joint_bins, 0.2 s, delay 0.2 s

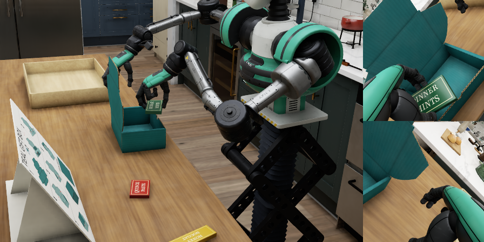R joints 26 94 -31 111 82 -42 14, 470 -399 974, 2 0 -100, 98 18 2, 69, tips 15 5 124, 24 89 125, 6 89 125, -10 40 66, -22 39 60. L joints 59 8 -66 110 26 -98 57, 410 -116 990, 0 0 -100, -94 35 0, 49, tips 15 -14 124, 24 -77 125, 6 -77 125, -10 -42 56, -22 -42 51. Torso joints 294. Base. Camera 821 1312 1552, -31 -87 -39, -94 33 2

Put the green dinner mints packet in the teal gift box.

128 128 128 128 128 128 128 185 128 128 128 128 128 128 128 128 128 128 128 128 128 128 128 129 119 125 110 125 137 126 91 128 128 128 128 128 128 128 128 128 128 128 128 128 128 128 128 128 128 128
